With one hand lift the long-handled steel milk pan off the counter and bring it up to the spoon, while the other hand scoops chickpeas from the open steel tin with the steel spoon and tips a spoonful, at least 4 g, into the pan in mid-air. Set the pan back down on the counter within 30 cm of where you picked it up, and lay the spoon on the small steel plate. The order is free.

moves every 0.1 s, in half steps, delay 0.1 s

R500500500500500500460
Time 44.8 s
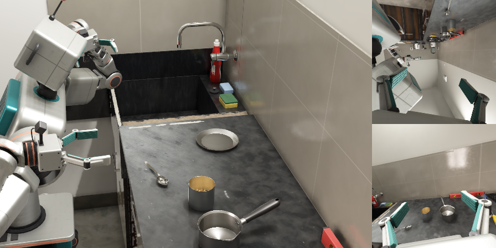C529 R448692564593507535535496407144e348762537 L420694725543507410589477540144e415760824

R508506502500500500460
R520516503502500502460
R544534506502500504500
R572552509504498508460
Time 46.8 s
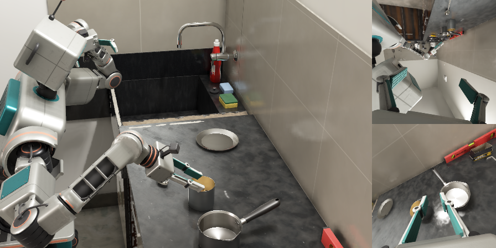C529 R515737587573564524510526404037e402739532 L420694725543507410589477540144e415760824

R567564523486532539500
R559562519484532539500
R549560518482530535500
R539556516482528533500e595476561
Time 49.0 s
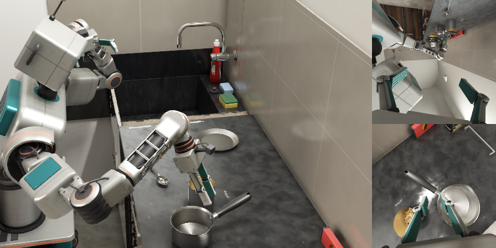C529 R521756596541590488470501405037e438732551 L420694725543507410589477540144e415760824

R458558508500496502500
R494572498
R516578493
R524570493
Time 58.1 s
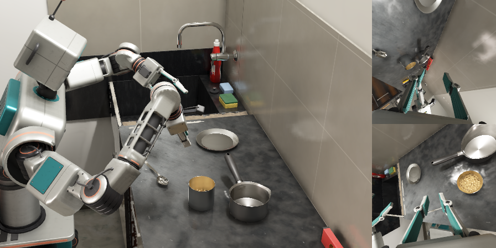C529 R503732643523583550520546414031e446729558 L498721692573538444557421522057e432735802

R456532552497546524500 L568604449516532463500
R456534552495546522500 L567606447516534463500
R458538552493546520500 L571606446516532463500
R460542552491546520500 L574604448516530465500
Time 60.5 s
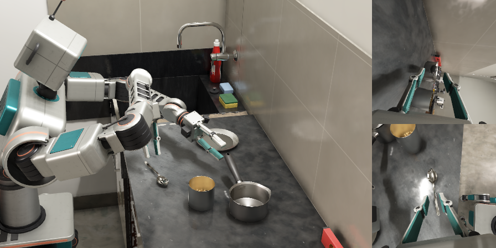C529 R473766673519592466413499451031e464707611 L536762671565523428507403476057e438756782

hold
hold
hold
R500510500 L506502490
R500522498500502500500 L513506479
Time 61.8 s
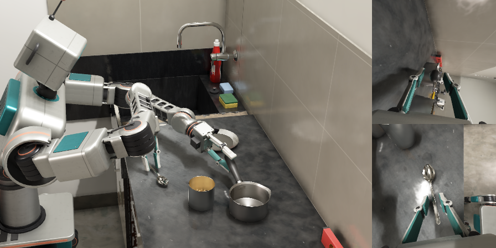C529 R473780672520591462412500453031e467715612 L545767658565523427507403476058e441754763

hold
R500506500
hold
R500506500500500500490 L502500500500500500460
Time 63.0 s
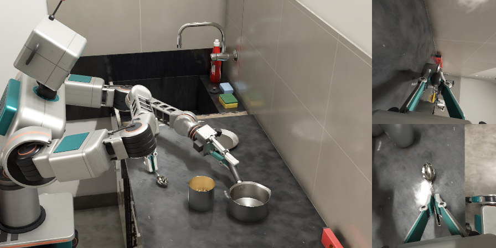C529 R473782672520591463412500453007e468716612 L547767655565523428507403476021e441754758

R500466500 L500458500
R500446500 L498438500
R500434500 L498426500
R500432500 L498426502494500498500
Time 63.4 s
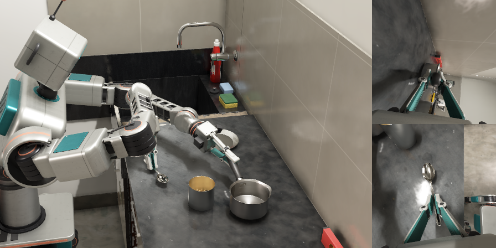C529 R474778671520591463412500453007e467714612 L547763655565524428507404474021e441751758

R500444500 L500438502
R500458500 L500452500492500498500
R498474500 L500468500
hold
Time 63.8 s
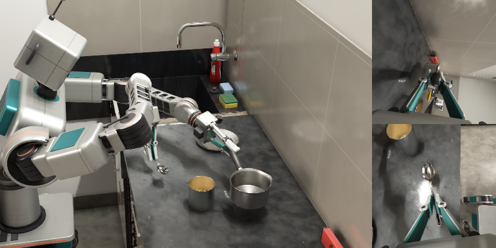C529 R474769672520591463412500453007e464707612 L547753655565523428507403475021e441745758

hold
R500498500
hold
hold
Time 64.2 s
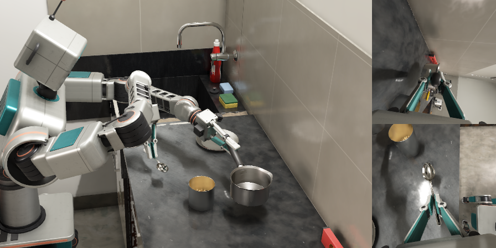C529 R474767671520591463412500453007e463706612 L547751655565522428507403476021e441745758

hold
L497500512
L493500526
L485500553
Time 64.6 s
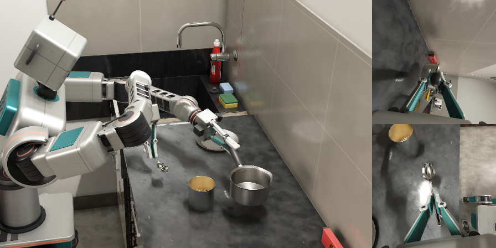C529 R474767671520591463412500453007e463706612 L547751656565522428507403476021e441745758

R500498500 L478498575
R506488498502502502500 L475498595
R516472497504504502500 L471498604
R534448490508506506500 L469500606
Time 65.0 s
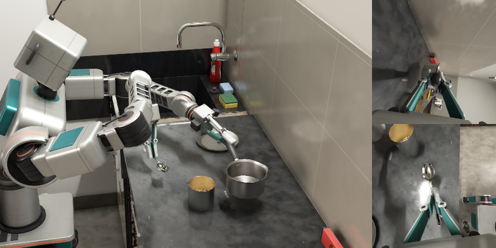C529 R474766671520591463412500453007e463706611 L544751667565522428507403476021e441745770

R551426484512510507500 L471502602
R567412475516512509500 L476500585
R578410466521514511500 L481500565
R588418456525514511500 L488500539
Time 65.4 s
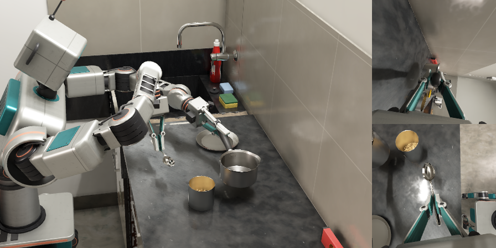C529 R483754668512594469409499459007e460700606 L539751683565522427507403476021e437746789

R595428445527514511500
R597442435530514509500
R598454425532514506500
R592466417532514504500
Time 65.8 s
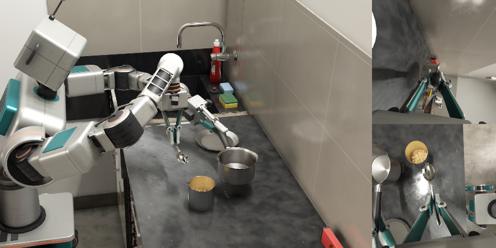C529 R498744660505599484406499465007e458700597 L539752685565522427507403476021e436746792

R584474416530514503500
R567482429524510501500
R549486446518508501500
R528492467
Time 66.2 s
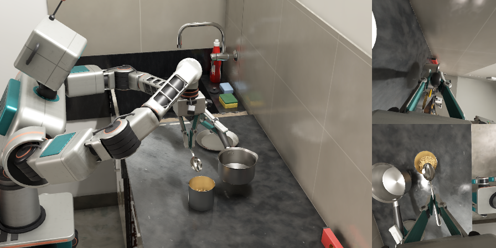C529 R509741649502600497404501471007e457703590 L539752685565523428507403476021e436746792

R515494481506502500500
R506498494
hold
hold
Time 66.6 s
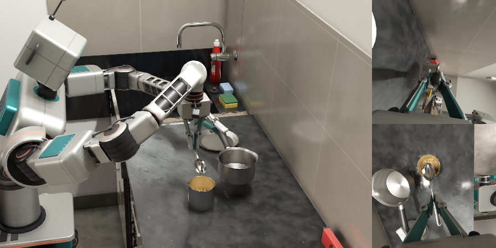C529 R511740646502600501404502472007e456704588 L539752685565522427507403476021e436746792

hold
R500500496504500502500
R500498494512500503500
R503496488522500507500
R505494482535500510500
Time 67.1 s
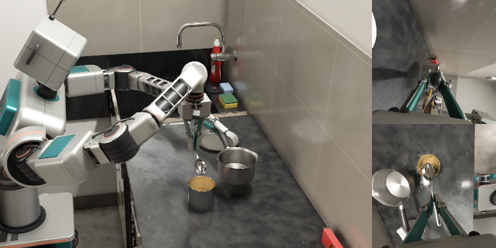C529 R512740646501600504404502472007e456704587 L539752685565522427507403476021e436746792

R507494478543500512500
R507494476547500514500
R507496474549502514500
R509500474549500514500
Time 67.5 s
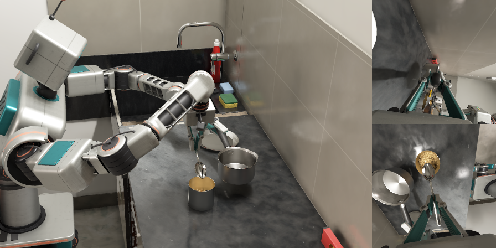C529 R513739642494596528404501473007e456712578 L539752685565523427507403476021e436746792

R509514472545502512500
R509532470543500512500
R509550470539500510500
R509562472535500510500
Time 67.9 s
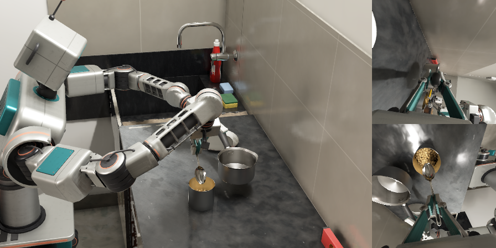C529 R514742638488588547404501473007e455719573 L539752685565523427507403476021e436746792

R507564474528500509500
R505558480522500507500
R503550484
R501544488
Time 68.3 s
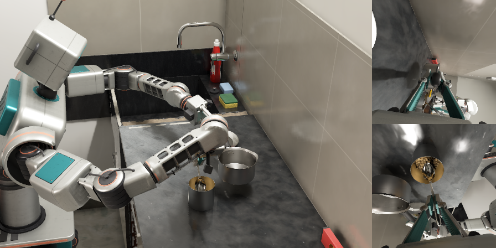C529 R515751635484579560404501473007e453730567 L539752685565523427507403476021e436746792

R502538492496500498500
R502534494486500495500
R504528492476500493500
R504522490470500491500
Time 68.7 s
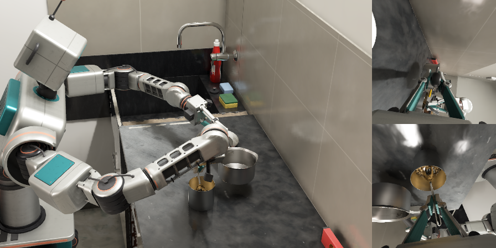C529 R516758633485581557404501473007e452733565 L539752685565522427507403476021e436746792

R502516490465500490500
R500510496463500490500
R496504506461500488500
R495496518459500488500
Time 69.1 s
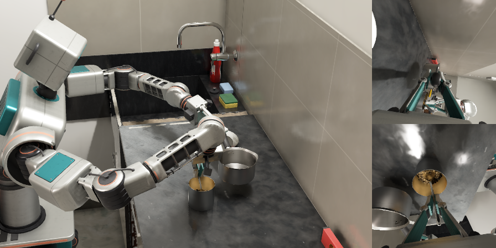C529 R516760632489589543404501473007e453730566 L539752685565522428507403476021e436746792

R493494526455500486500
R491492530453500486500
R491496530451500486500
R489498531451500486500
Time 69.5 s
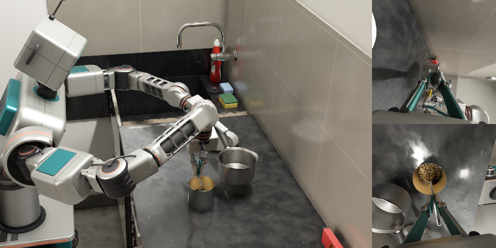C529 R515759636497598519404502473007e456722573 L539752685565522427507403476021e436746792

R489500531451500486500
R491502528451500484500
R491506528451500484500
R491508526451500484500
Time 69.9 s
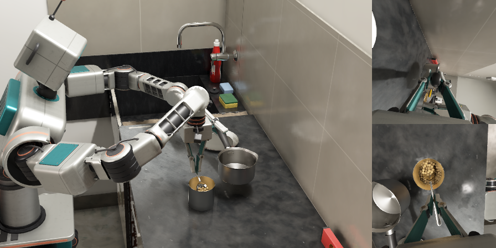C529 R514760640503600496404502472007e458716580 L539752685565522428507403476021e436746792

R491508524449500484500
R493508522449500486500
R495506516449500486500
R496506510451500486500
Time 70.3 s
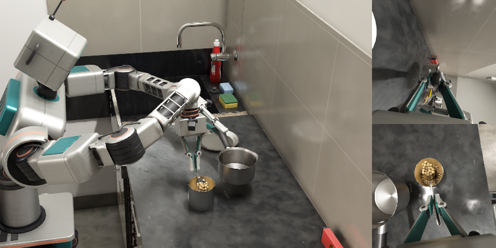C529 R512761644512594467404502472007e460707594 L539752685565522428507403476021e436746792

R498508504451500484500
R500508500453500484500
R500504500461500488500
R500494500e492468546
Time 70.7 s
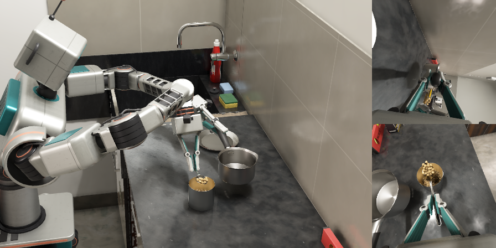C529 R512763645518583448404503471007e461703603 L539752685565522428507403476021e436746792

R500478500494500498500e489474517
R498466502510500504500
R498464502518500505500
R498472502518500505500
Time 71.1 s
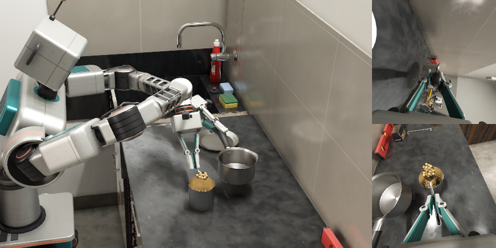C529 R512759645519582446404503471007e459699607 L539751685565522427507403476021e436746792

R498482502
hold
hold
R500496500 L500496500
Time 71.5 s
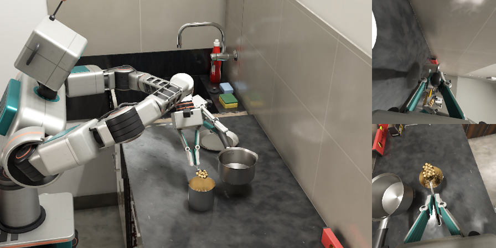C529 R512757645518585450404503471007e459698605 L539752685565523427507403476021e436747792

hold
hold
R502494502500498500500
R506486506500494500500
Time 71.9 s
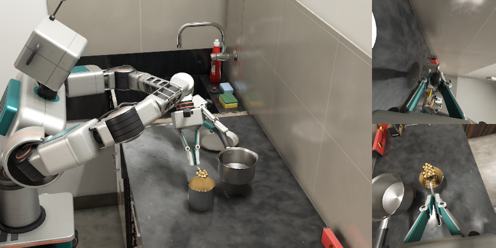C529 R512757645518585450404503471008e459698605 L539752685565523427507403476021e436747792

R515470513500488500500
R523458521500482500500
R533450528502474500500
R542450534502468500500
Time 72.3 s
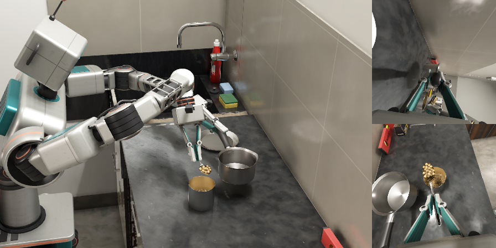C529 R514752647520585451406503465008e458697606 L539751685565522428507403476021e436746792

R550458538502462500500
R554468539500458500500
R558480539500458498500
R558488539502458498500
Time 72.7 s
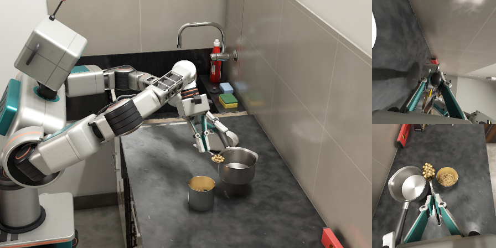C529 R522746653529585457415502448008e457695610 L539751685565522428507403476021e436746792

R556492535506460500500
R549492528512464501500
R539490518520472503500
R526486509530480505500
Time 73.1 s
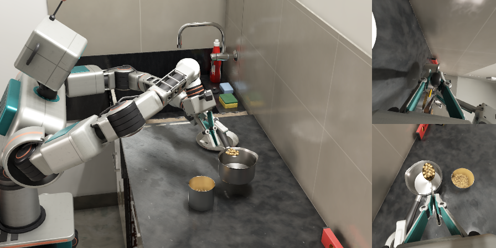C529 R530745658536587466427504432008e459697611 L539752685565523427507403476021e436747792

R516482501540488506500
R508480494547494510500
R504476490551496512500
R502476490551498512500
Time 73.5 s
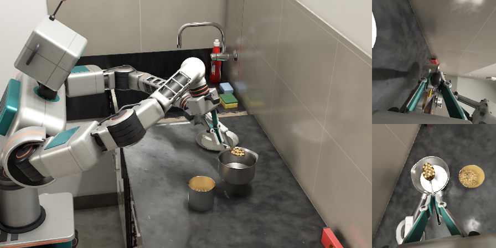C529 R533742658533594490432517429007e460702601 L539751685565522427507403476021e436746792

R501478488553498511500
R501478484553498509500
R503482480553500509500
R503482478552500507500
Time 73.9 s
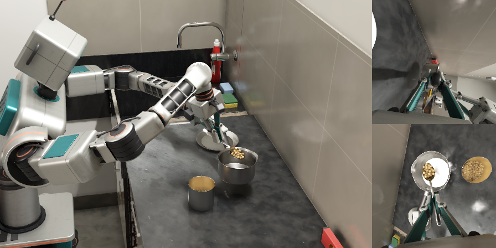C529 R533739657528595513431530434007e460707593 L539752685565523427507403476021e436746792

R503484478554500507500
R503484476554500505500
R501484474554500505500
R503484474554500505500
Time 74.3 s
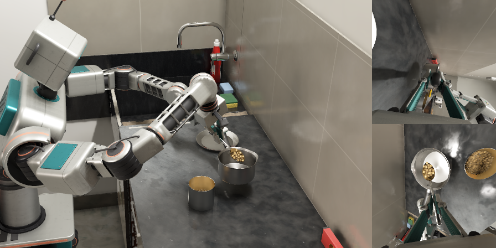C529 R534737653524587542429546446007e458718579 L539752685565523427507403476021e436746792

R503486474554500505500
R503490472554500505500
R503494470554500505500
R503496470554500505500
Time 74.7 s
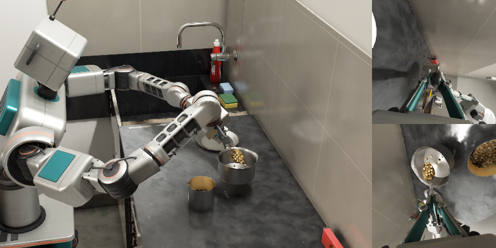C529 R534735649522575563428555459007e456725572 L539752685565523427507403476021e436746792

R503496470554500505500
R502498468554500505500
R502500468554500505500
R502500468552500505500
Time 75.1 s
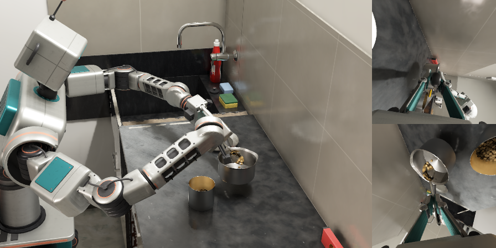C529 R535735645519555581426562475007e453736565 L539752685565523427507403476021e436746792

R503500470550500506500
R503498472544500506500
R503498478536500504500
R503498484526500503500
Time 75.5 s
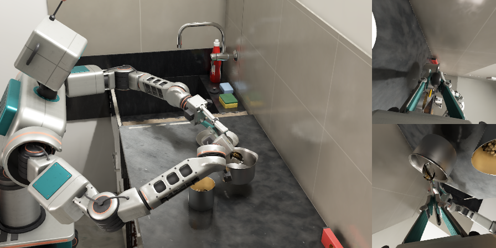C529 R535735640517531594423564493007e448748559 L539752685565523428507403476021e436746792

R502500490516500501500
hold
hold
hold
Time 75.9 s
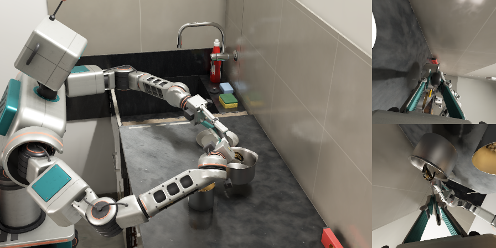C529 R535735639517524595423564498007e448750559 L539751685565523428507403476021e436746792

hold
R498492500496498498500
R496482500490496496500
R494466500480494491500
R492454500469490489500 L500496498
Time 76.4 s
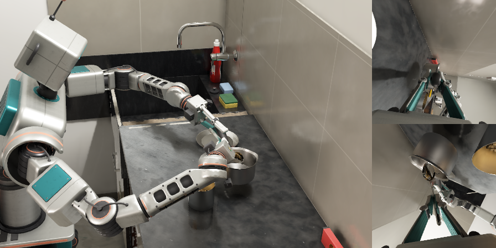C529 R535734639516526595424564495007e449748560 L539752685565523428507403476021e436746792

R490454502461488486500 L502496490
R488460507457486484500 L507496476
R488472509455486482500 L514498449
R488482511455486482500 L520502423
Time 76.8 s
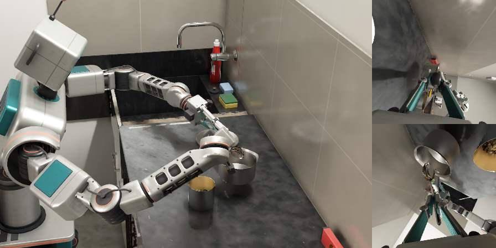C529 R534728639513543589429567478007e453737565 L539751683565522428507403476021e437746789

R491488512455486482500 L527510401494498498500
R491492512455486482500 L531520390
R491492514453486482500 L529534390
R489492513453486482500 L527546399
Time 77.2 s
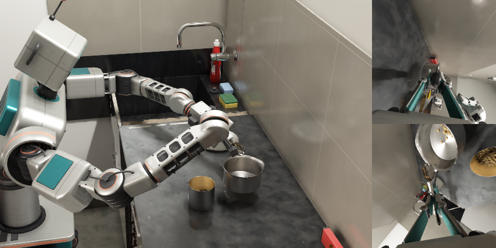C529 R533726641512559580437567460007e454729569 L543753671566522428507403477021e440747778

R489492515453486482500 L520556419
R489492515455486482500 L515558441
R489494515455486482500 L508554466
R489496517455486484500 L505546484
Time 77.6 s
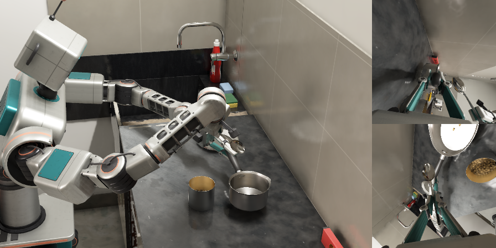C529 R531725643513577562448559438007e456718575 L547762657566522428507403477021e441752760

R489500517455486482500 L502532494
R489502521455486482500 L498522498
R491506520455486482500
R491508522455486484500
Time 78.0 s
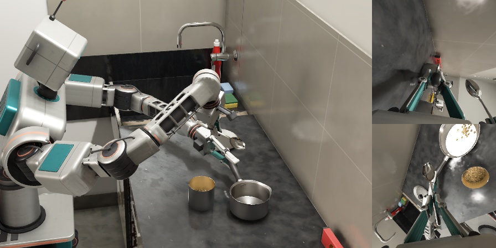C529 R529725646517588544459547422007e456710581 L548767655566522428507403477021e441755758

R489508523455486484500
R489508523455486482500
R489508523455486482500
R491508522455486482500
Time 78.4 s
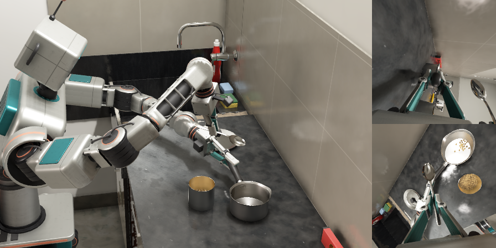C529 R528727649522594526467532411007e456705585 L547768656566522428507403477021e441755759

R491508522455486484500
R491508520457486484500
R491504518465488488500
R493502512475492489500
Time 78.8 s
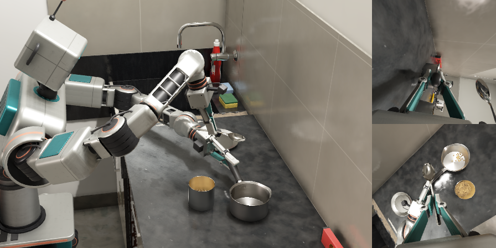C529 R527728652531595503477511403007e455699593 L548768656566522428507403477021e441755758

R496500508486496495500
hold
hold
L500498500
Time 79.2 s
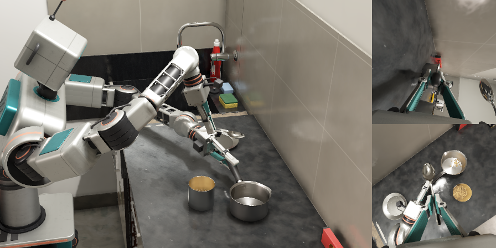C529 R526728654534594496480503402007e455697595 L547768656566522428507403477021e441755759

hold
hold
hold
L500498500500500500537
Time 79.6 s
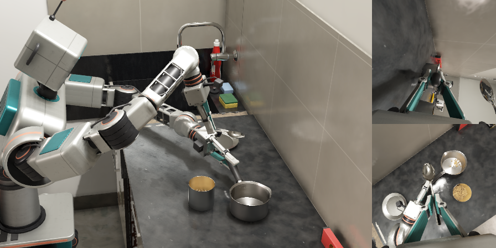C529 R526728654534594496480503402007e455697595 L548768655566522428507403477021e441755758

hold
L498498500500500500500
L498500500
R500502500
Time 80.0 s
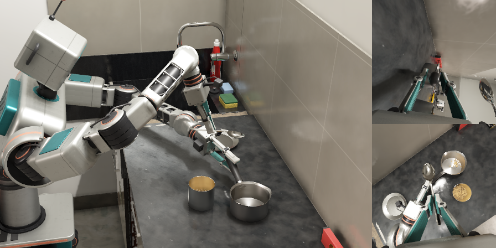C529 R526728654534594496480503402007e455697595 L547767655566522428507403477058e441754758

hold
L500498502
L492494508
L483492521
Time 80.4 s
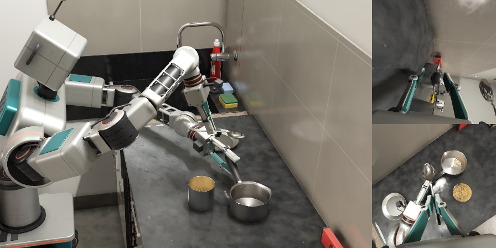C529 R526729654534594496480503402007e455697594 L547767656566522428507403477058e441754759

L464488540
L447482561
L432474575
R498498504 L424470586
